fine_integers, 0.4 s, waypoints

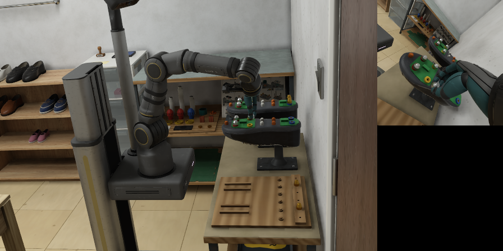R 432 -22 226, 0 -1 -100, 9 100 -1, 11, tips 13 26 104, 21 50 105, 5 50 105. Base. Camera 515 -1448 790, -20 90 -38, 98 17 -11
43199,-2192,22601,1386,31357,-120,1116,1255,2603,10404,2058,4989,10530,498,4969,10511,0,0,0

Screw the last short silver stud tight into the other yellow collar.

42172,271,20601,-46,31442,-38,0,1355,3103,10304,1948,4677,10426,528,4622,10339,41,69,-6
